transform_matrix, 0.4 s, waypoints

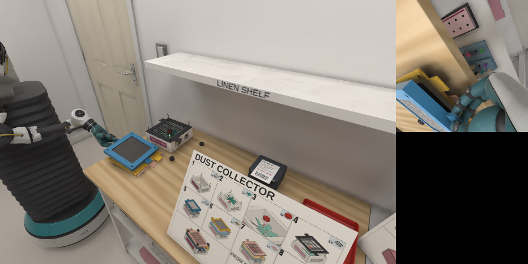R 310 -494 63, 52 -85 4, -2 -6 -100, 2, tips 16 39 124, 23 56 124, 6 55 124, -10 43 56, -22 41 51. Base. Camera 80 -1375 647, 56 62 -55, 74 -67 -1
matrix: -0.851 -0.018 0.525 0.310 -0.523 -0.055 -0.850 -0.494 0.044 -0.998 0.037 0.063; gripper: 0.002; thumb: 0.016 0.039 0.124; index: 0.023 0.056 0.124; middle: 0.006 0.055 0.124; ring: -0.010 0.043 0.056; little: -0.022 0.041 0.051
base: 0.000 0.000 0.000

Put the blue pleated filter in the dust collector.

matrix: -0.849 0.126 0.514 0.311 -0.524 -0.338 -0.782 -0.495 0.075 -0.932 0.353 0.084; gripper: 0.000; thumb: 0.017 0.057 0.116; index: 0.022 0.050 0.122; middle: 0.005 0.049 0.122; ring: -0.010 0.042 0.057
